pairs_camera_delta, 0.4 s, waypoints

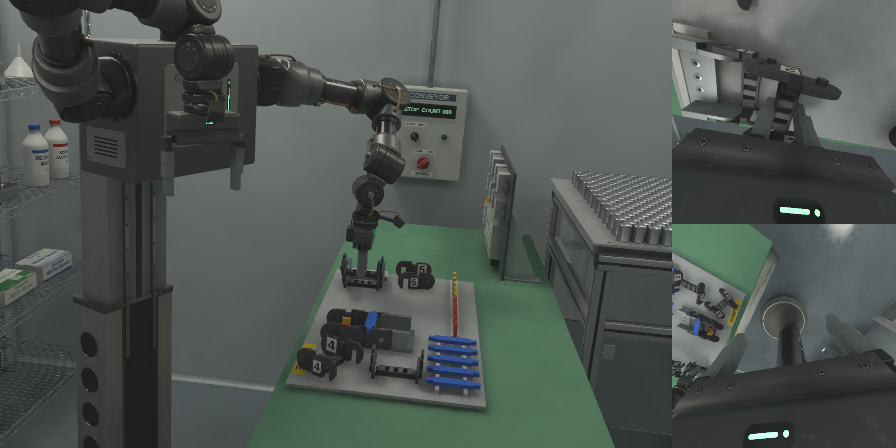R -220 -64 1268, -5 96 26, -81 11 -58, 110. L 66 119 1952, -6 96 26, -13 25 -96, 27. Base. Camera 687, 6 -96 -26

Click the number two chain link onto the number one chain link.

R: position x=+0 y=+0 z=+0 | L: position x=-1 y=+21 z=+4 grip=-27 | base forward=+0 left=+0 turn_left=+0.0
